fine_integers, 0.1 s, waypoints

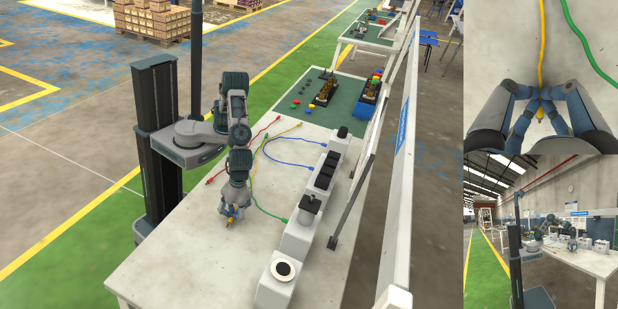R 492 -187 16, 0 0 -100, 89 -45 0, 8, tips 0 -14 152, 12 0 151, 0 13 152, -13 0 152. Base. Camera 919 -820 866, -47 65 -60, 77 64 8
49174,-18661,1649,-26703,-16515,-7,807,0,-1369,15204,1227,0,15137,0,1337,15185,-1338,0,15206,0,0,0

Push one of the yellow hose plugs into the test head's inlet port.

49174,-18661,3249,-26704,-16515,-8,0,0,-470,14704,-473,0,14137,0,-463,14085,462,0,14106,-8,0,1
